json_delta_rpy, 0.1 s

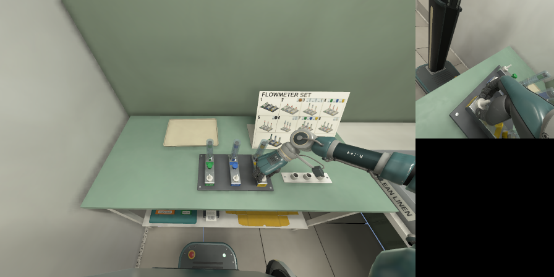R 385 -234 913, -1 -1 -100, -29 96 -1, 21, tips 17 27 125, 24 63 125, 7 63 125, -10 43 56, -22 42 51. Base. Camera 129 -5 1477, 64 2 -77, 2 -100 0

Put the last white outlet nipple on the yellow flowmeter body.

{"arm": {"rotation": {"roll": -0.1, "pitch": -0.2, "yaw": -0.2}, "grip": 0.24, "thumb": {"thumb_x": 0.6, "thumb_y": -0.4, "thumb_z": 1.1}, "middle": {"middle_x": -0.1, "middle_y": 1.0, "middle_z": -0.2}}, "base": {"forward": 0.0, "left": 0.1, "turn_left": 0.1}}
